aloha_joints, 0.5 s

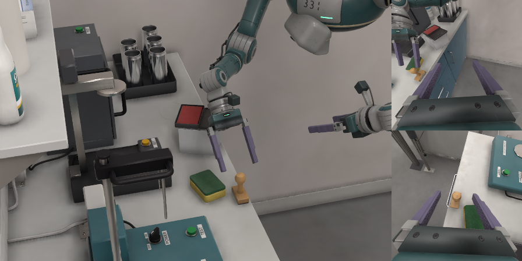R joints 24 8 -13 76 42 -68 132, 448 -67 1005, 39 54 -74, 81 -58 0, 80. L joints 29 40 -35 82 107 -89 85, 278 99 1081, -30 -81 -50, -93 37 -6, 80. Torso joints 757. Camera 1671 593 2004, -71 -46 -54, -52 85 -3
[0.502, 0.699, -0.610, 1.430, 1.875, -1.557, 1.487, 1.00, 0.415, 0.138, -0.223, 1.327, 0.741, -1.186, 2.308, 1.00, 0.757]

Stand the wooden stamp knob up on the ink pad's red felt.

[0.503, 0.699, -0.611, 1.430, 1.875, -1.558, 1.487, 1.00, 0.430, 0.111, -0.228, 1.218, 0.743, -1.113, 2.251, 0.58, 0.757]
